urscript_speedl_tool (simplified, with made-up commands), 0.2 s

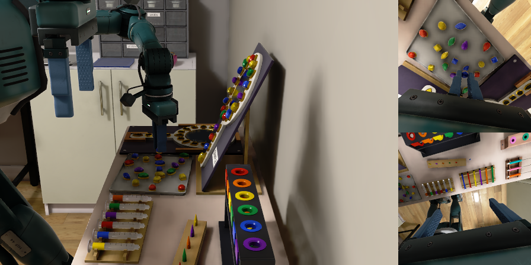R -162 169 590, 0 100 0, 1 0 -100, 110. L -94 431 1048, 1 100 -1, -44 1 90, 15. Base. Camera 1290, 0 35 94, 100 -1 0

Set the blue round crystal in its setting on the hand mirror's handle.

right: speedl(in_tool([0.000, 0.000, 0.000, 0.00, 0.00, 0.00]), a=5)
right: rq_move(0)
left: speedl(in_tool([-0.050, 0.239, -0.004, 0.00, 0.00, -0.43]), a=5)
left: rq_move(254)
set_base([0.000, 0.000, 0.00])
